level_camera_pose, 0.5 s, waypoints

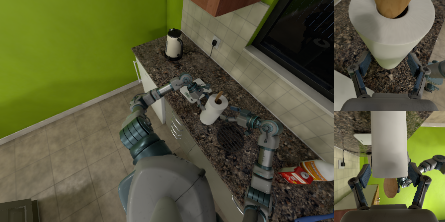R 340 646 332, -50 57 65, -79 0 -61, 80. L 253 696 416, 68 61 -41, -52 0 -86, 80. Base. Camera 854, 0 89 46, 100 0 0
R585662333450557565421500439080 L563674354568561459448500414080 B500500500

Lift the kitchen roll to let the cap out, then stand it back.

R581672338453560564420501440080 L564673354
